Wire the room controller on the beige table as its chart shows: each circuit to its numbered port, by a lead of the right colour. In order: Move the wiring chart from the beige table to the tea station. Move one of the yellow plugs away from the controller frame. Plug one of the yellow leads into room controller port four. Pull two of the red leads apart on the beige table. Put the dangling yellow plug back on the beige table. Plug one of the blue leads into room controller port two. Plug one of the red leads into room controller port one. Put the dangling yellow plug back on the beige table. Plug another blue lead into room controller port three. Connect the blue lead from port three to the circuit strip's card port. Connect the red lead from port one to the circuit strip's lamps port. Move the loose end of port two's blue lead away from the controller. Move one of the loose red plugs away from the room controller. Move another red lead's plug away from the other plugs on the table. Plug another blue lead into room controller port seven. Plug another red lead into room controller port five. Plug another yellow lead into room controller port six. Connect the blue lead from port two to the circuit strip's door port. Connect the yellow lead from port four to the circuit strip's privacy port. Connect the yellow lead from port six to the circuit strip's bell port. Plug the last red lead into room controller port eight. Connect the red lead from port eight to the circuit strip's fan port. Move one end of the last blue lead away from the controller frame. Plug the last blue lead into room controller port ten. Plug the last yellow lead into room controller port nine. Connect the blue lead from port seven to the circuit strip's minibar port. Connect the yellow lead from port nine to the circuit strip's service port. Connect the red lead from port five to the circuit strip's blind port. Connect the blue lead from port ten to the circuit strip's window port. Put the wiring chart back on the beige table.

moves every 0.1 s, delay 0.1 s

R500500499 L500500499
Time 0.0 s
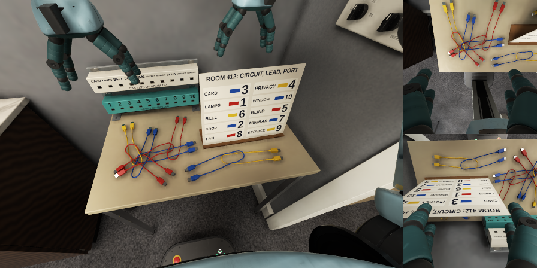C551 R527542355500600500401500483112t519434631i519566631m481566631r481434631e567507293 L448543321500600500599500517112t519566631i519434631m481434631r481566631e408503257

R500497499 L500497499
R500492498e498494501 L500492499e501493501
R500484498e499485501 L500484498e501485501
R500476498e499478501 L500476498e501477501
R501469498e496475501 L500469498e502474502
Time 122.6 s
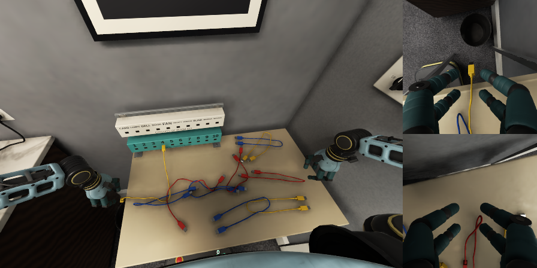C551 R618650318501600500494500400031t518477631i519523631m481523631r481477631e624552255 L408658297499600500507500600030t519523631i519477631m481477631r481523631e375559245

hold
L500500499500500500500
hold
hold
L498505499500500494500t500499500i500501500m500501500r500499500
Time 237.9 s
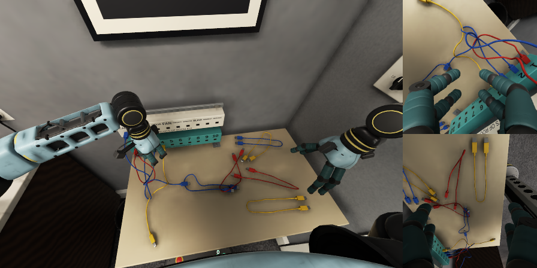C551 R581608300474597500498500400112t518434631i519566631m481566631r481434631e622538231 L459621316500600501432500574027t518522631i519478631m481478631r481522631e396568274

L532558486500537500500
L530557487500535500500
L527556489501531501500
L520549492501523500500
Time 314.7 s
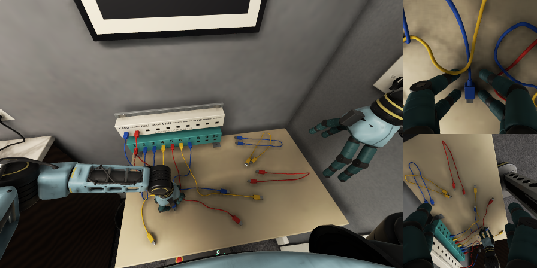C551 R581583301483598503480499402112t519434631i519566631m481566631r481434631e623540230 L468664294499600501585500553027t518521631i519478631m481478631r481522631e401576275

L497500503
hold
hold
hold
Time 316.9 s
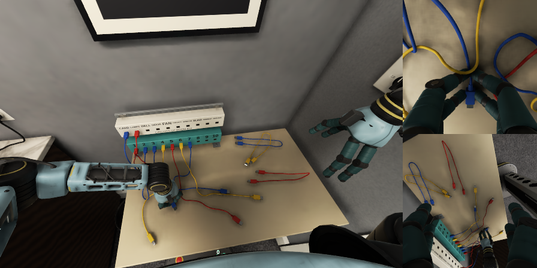C551 R581583301483598503480499402112t519434631i519566631m481566631r481434631e623540231 L467664295499600501585500553000t518508632i519494632m481488630r481514630e401576275

hold
L500498499
L499493499
L501485498500499500500
L504478494500495499500
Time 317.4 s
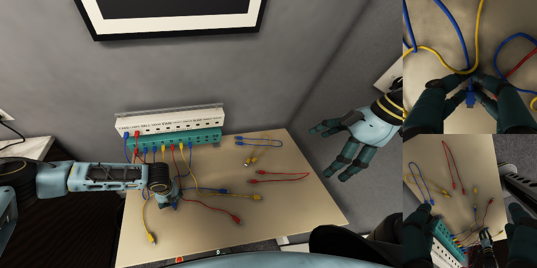C551 R581583301483598503480499402112t519434631i519566631m481566631r481434631e623540230 L467663295499600501585500553000t518508632i519494632m481488630r481514630e401575275

L509474490500489499500
L512477488500479500500
L513480491500469500500
L511479496499462500500
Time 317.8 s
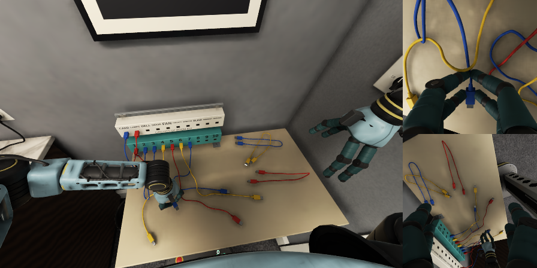C551 R581583301483598503480499402112t519434631i519566631m481566631r481434631e623540231 L470655292500600501575499566000t518507632i519494632m481488630r481514630e401574276

L508476501499459500500
L506474504499458500500t501471481
L505473505500457500500i500540467e502496503
L504473506500457500500e502495503
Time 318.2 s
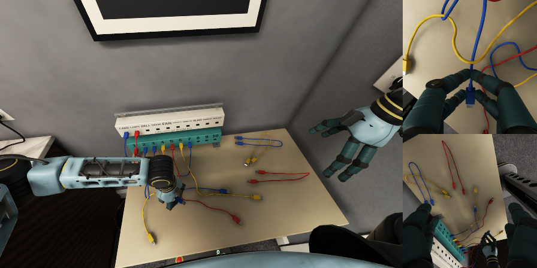C551 R581583301483598503480499402112t519434631i519566631m481566631r481434631e623540230 L473647293500600500535500594000t518506631i519495632m481488630r481514630e401574276

L501474508500457500500e500495502
L495476513500457499500e496494499
L489477519500457499500e492495496
L484477523500457499500e491494495
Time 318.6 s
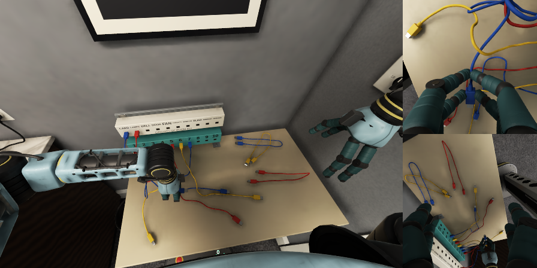C551 R580583301483598503480499402112t519434631i519566631m481566631r481434631e623540230 L473638297500600501484499599000t518506631i519495632m481488630r481514630e400571276

L483478524500458499500e491494495
L483478525501458499500
L483478526501458499500
L484478526501457499500
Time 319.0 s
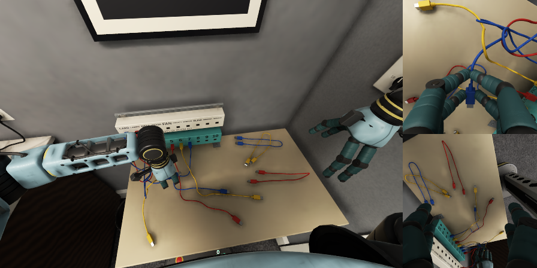C551 R581583301483598503480499402112t519434631i519566631m481566631r481434631e623540230 L468630305501600501438500578000t518505631i519495632m481489630r481514630e397569274

L484478527501457499500
L485479527501457499500
L486479528501458500500
L486479529501458500500
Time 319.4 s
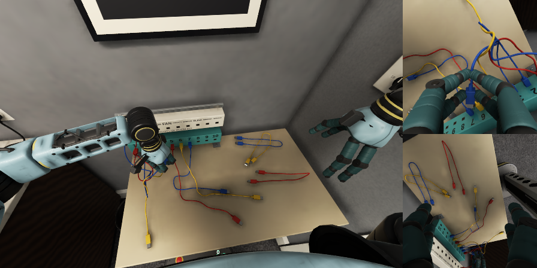C551 R581583301483598503480499402112t519434631i519566631m481566631r481434631e623540230 L463623315501600502407500537000t518505631i519495632m481489630r481514630e397568274

L487480531502460500500
L487486534502467500500e509493509
L489494534502476500500e511494510
L492501531501487500500e512496510
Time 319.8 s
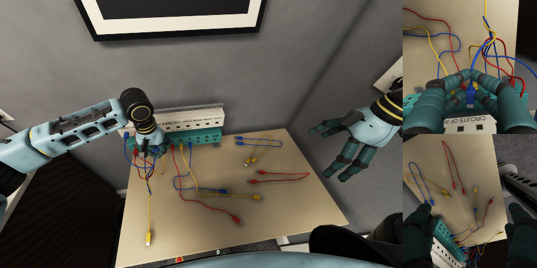C551 R581583301483598503480499402112t519434631i519566631m481566631r481434631e623540230 L458617327499600504400500493000t518505631i519495632m481489630r481514630e399565277

L494504524
L497504514
hold
hold
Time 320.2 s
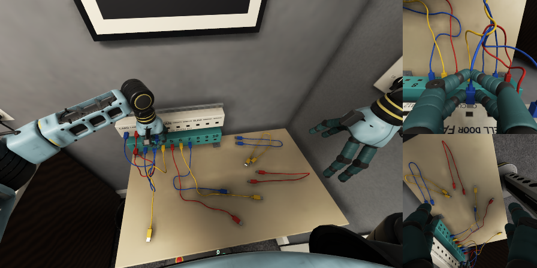C551 R581583300483598503480499402112t519434631i519566631m481566631r481434631e623540230 L457618335499600504401500485000t518505631i519495632m481489630r481514630e402565279

hold
hold
L499501503506500501500
L499502506510499501500
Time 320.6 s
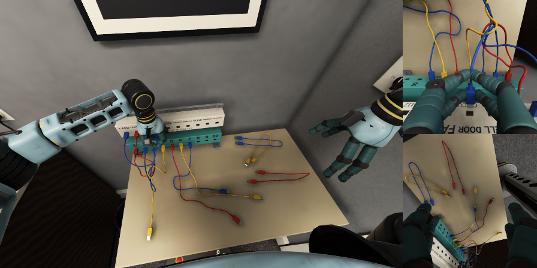C551 R581583300483598503480499402112t519434631i519566631m481566631r481434631e623540230 L457618335499600505401500485000t518505631i519495632m481489630r481514630e402565279

L499502508510499501500
L498501507
L498500507
L498500506
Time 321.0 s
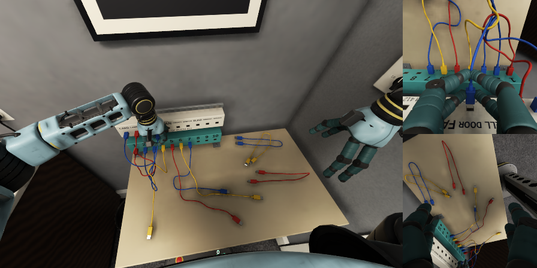C551 R581583300483598503480499402112t519434631i519566631m481566631r481434631e623540230 L456619338498599514401500484000t518505631i519495632m481489630r481514630e401566279

L499499505
L499499504
hold
hold
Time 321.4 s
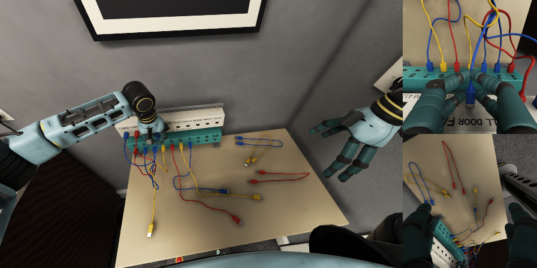C551 R581583301483598503480499402112t519434631i519566631m481566631r481434631e623540230 L456619340498599514401500484000t518505631i519495632m481489630r481514630e402566279

hold
hold
L498500504
L497499507
L497499511
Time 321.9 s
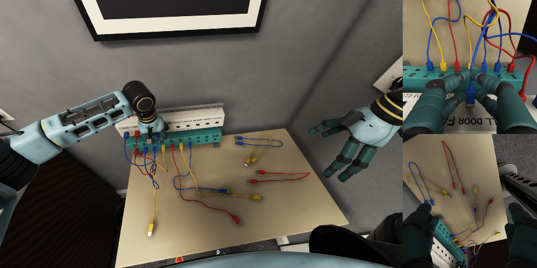C551 R581583301483598503480499402112t519434631i519566631m481566631r481434631e623540231 L456619341498599514401500484000t518505631i519495632m481489630r481514630e403566280

L497499512
L497500512
hold
L498501503
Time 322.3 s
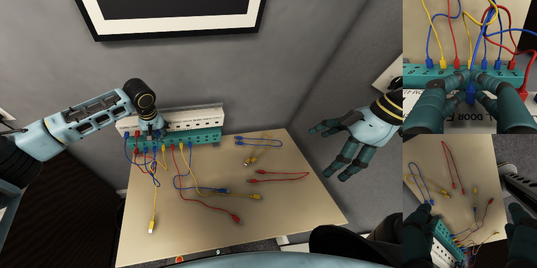C551 R580583301483598503480500402112t519434631i519566631m481566631r481434631e623540232 L456619344498599514401500484000t518505631i519495632m481489630r481514630e404566282

L499501500
L499501499
hold
hold
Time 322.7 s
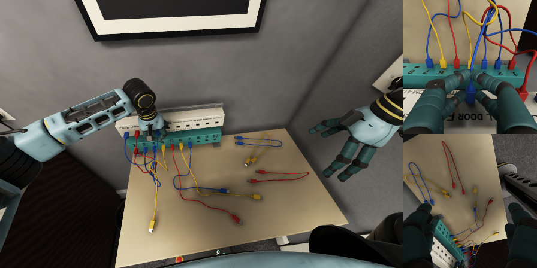C551 R581583301483598503480499402112t519434631i519566631m481566631r481434631e623540231 L456619343498599514401500484000t518505631i519495632m481489630r481514630e403565280

hold
hold
L499500499
hold
hold
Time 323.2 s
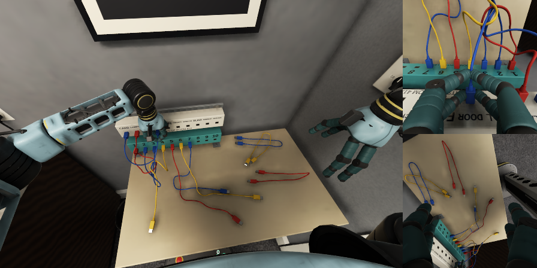C551 R581583301483598503480499402112t519434631i519566631m481566631r481434631e623540231 L456619342498599514401500484000t518505631i519495632m481489630r481514630e403565280

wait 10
Lt500479487i500533475m500531480r500467480
L499500500t500495496i500512491m500514493r500484493
Lt500512500i500489499m500495500r500503500
Lt500516501i500484500m500490501r500508501
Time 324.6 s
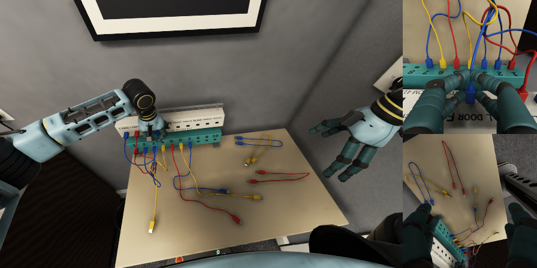C551 R581583301483598503480499402112t519434631i519566631m481566631r481434631e623540230 L456619342498599514401500484000t518506630i519494631m481488630r481514630e403565280

Lt500518502i500483500m500490501r500508501
Lt500509501i500490500
L499499499t500502500i500496500m500497500r500502500
hold
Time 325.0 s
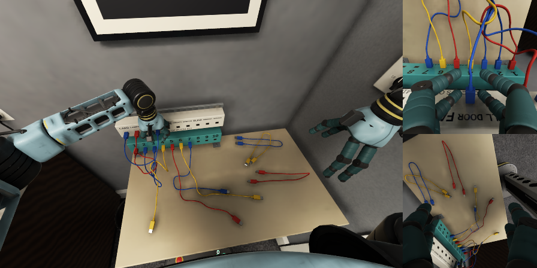C551 R581583300483598503480499402112t519434631i519566631m481566631r481434631e623540230 L456619342498599514401500484029t518523631i519478631m481478631r481522631e403565280

Li500501500m500501500
L499498498t500499500
L500495494
L501490488
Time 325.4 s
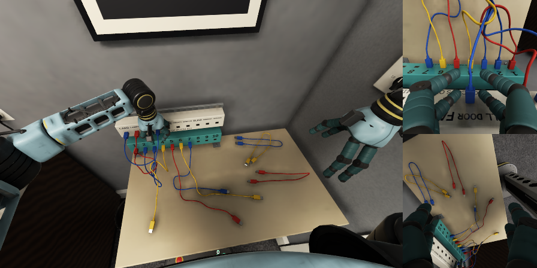C551 R581583300483598503480499402112t519434631i519566631m481566631r481434631e623540230 L456619342498599514401500484028t518522631i519478631m481478631r481522631e403565280

L503484477500499500500
L504478465499497500500
L506481459499488500500
L506488460498478500500
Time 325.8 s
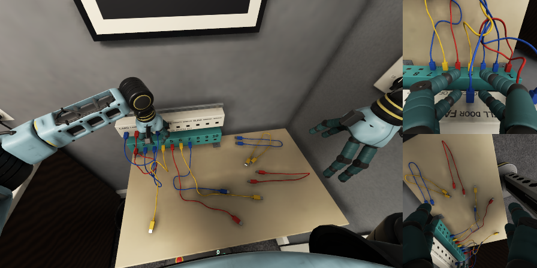C551 R581583300482598503480499402112t519434631i519566631m481566631r481434631e623540230 L457613334498599514402500482027t518522631i519479631m481479631r481522631e399564277

L505497464498468499500
L505503468497461499500
L504507470497458499500e500505499
L504509472497457498500
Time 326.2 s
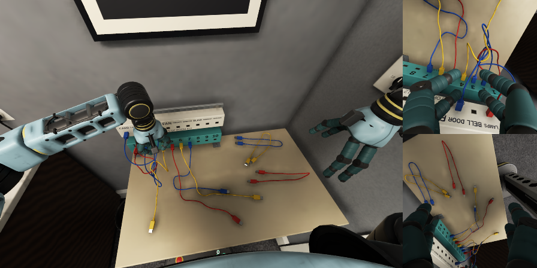C551 R581583301483598503480499402112t519434631i519566631m481566631r481434631e623540230 L459612322493599511415500447027t518522631i519479631m481479631r481522631e398566276

L503512472498457498500
L502514472498457498500
L501517473498457498500
L500520474498457497500
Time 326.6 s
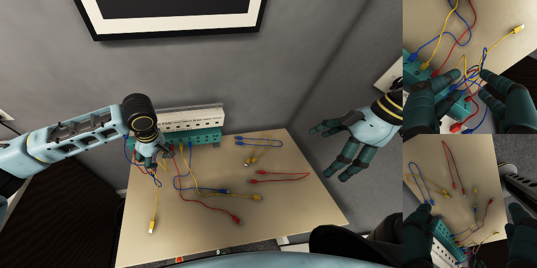C551 R581583301483598503480499402112t519434631i519566631m481566631r481434631e623540230 L460616313491600505453500412027t518522631i519479631m481479631r481522631e397569274

L499523474499457497500
L498524474499457497500
L497525473500457498500
L496526474500457498500
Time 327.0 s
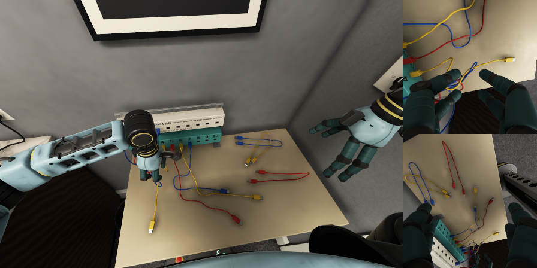C551 R581583301483598503480499402112t519434631i519566631m481566631r481434631e623540230 L460624304493600500502500400027t518522631i519479631m481479631r481522631e395576270

L496527473500457498500e490515481
L495527473500457498500e489514479
L494527472501457498500e488513476
L493526472501457498500
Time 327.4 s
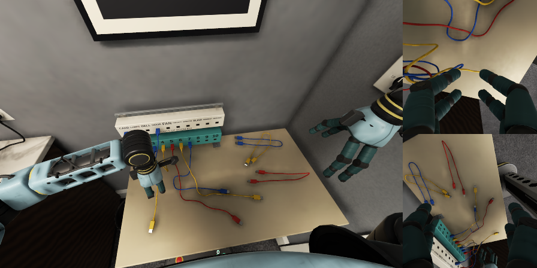C551 R581583301482598503480499402112t519434631i519566631m481566631r481434631e623540231 L459634295496600498551500414027t518522631i519479631m481479631r481522631e391581263

L492526471502457498500
L492527470502457498500
L492528471502460499500
L493530474501464499500
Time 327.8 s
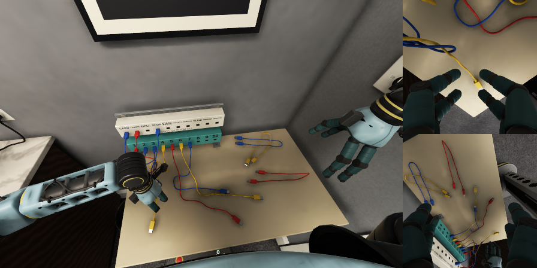C551 R581583301482598503480499402112t519434631i519566631m481566631r481434631e623540231 L457643286499600499587500451027t518522631i519479631m481479631r481522631e387586252

L494530481501474500500
L497527488501485500500
L499519495
L499510498
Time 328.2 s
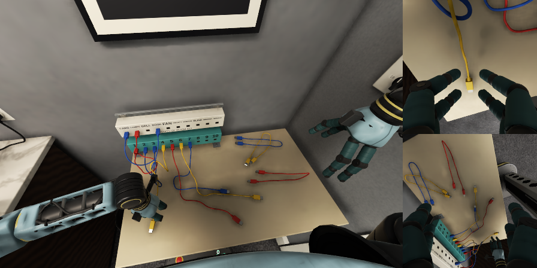C551 R581583301483598503480499402112t519434631i519566631m481566631r481434631e623540231 L455653280500600500598500478027t518522631i519479631m481479631r481522631e387589247

hold
hold
hold
L498504497505497499500
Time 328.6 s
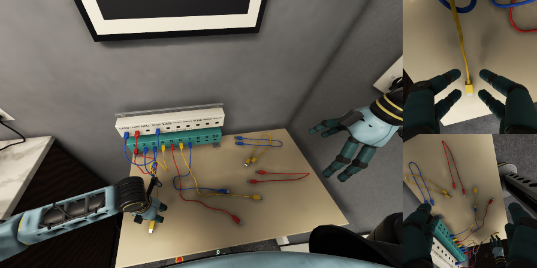C551 R581583301483598503480499402112t519434631i519566631m481566631r481434631e623540231 L455655280500600500598500479027t518522631i519479631m481479631r481522631e387589247

L497508495510495498500
L496513493513494497500e490497481
L496516493513494497500e492498482
L497517495509496498500
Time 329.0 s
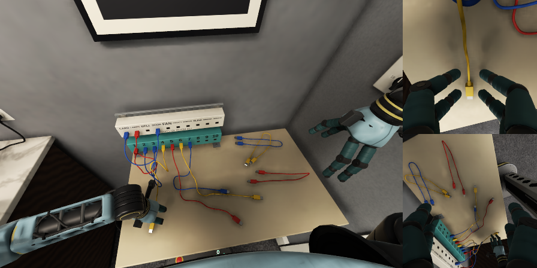C551 R581583301483598503480499402112t519434631i519566631m481566631r481434631e623540231 L454658279502599511599500484027t518522631i519479631m481479631r481522631e384589241

L499515497
L500510499
hold
hold
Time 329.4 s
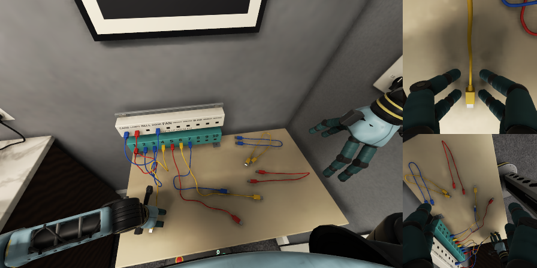C551 R581583301483598503480499402112t519434631i519566631m481566631r481434631e623540231 L454663278502599517599500487027t518522631i519479631m481479631r481522631e384590240

hold
Lt500495500i500505500m500505500r500495500
L499500499
Lt500495500i500505500r500495500
Lt500495500i500505500m500505500r500495500
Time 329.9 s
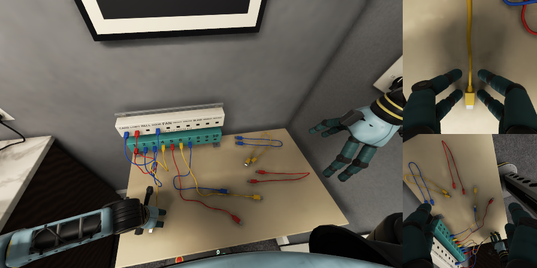C551 R581583301483598503480499402112t519434631i519566631m481566631r481434631e623540231 L454663278503599517599500487019t518517631i519482631m481483631r481518631e384589240

L500500499t500495500i500505500r500495500
Lt500495500i500505500m500505500r500495500
Lt500495500i500505500m500499500r500500499
Lt500495500i500505500r500500499
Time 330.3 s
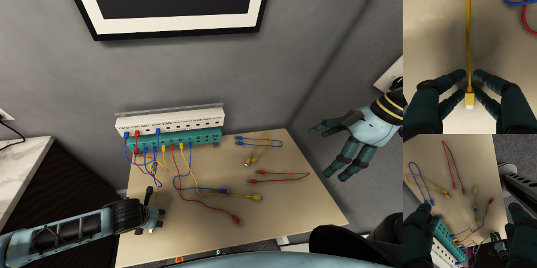C551 R581583301483598503480499402112t519434631i519566631m481566631r481434631e623540231 L454663278503599517599500487007t518511631i519488631m481485632r481515632e384590240

Lt500495500i500505500
Lt500495500i500505500
Lt500494500i500506500m500501500
Lt500493499i500507499
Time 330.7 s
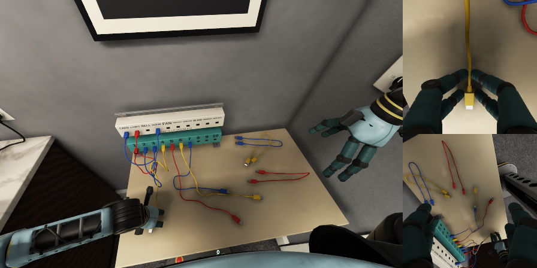C551 R581583301483598503480499402112t519434631i519566631m481566631r481434631e623540231 L454663278503599517599500487001t518508632i519491632m481484631r481515631e384590240

Lt500492497i500510496m500508498r500493498
Lt500481490i500526485m500524489r500477490
Lt500472482i500539472m500536477r500464478
Lt500470479i500542467m500539473r500461474
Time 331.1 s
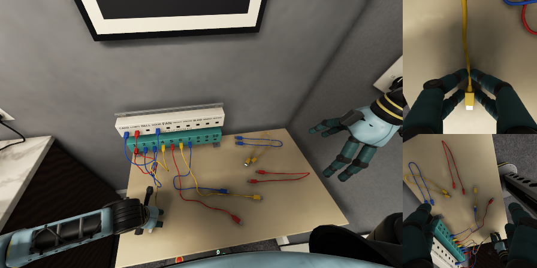C551 R581583301483598503480499402112t519434631i519566631m481566631r481434631e623540231 L454663278503599517599500487000t518506633i519492632m481487631r481513630e384590240

hold
Li500539469
hold
L500495499r500463474
L500487499
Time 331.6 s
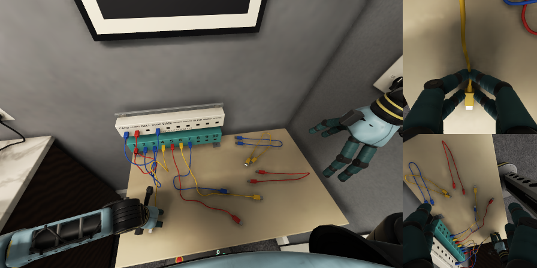C551 R581583301483598503480499402112t519434631i519566631m481566631r481434631e623540231 L454663278502599517599500487000t518504631i519494631m481487631r481512630e384589240

L501472502499502500500
L504460507498504500500
L511453517494509501500
L519452526491515503500e516496544
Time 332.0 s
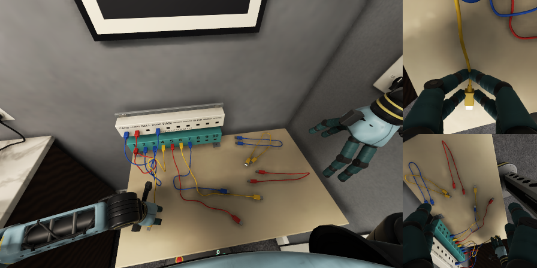C551 R581583301483598503480499402112t519434631i519566631m481566631r481434631e623540231 L455651280503599514598500482000t518504631i519494631m481487631r481512630e384587243

L524454531489521504500
L524458532489525504500
L522465526492531503500
L519471520496536501500
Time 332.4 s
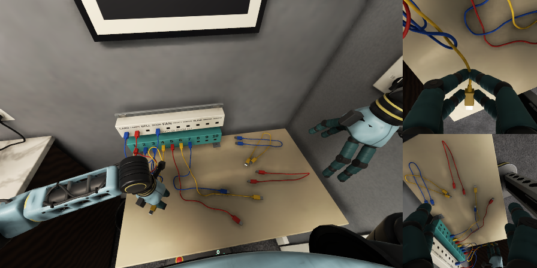C551 R580584301483598503480499402112t519434631i519566631m481566631r481434631e623540230 L463637290500600502590500456000t518504631i519494631m481487631r481512630e392586260

L516476515499539500500
L515478513500540499500
L515479513501540499500
L515480514501541499500
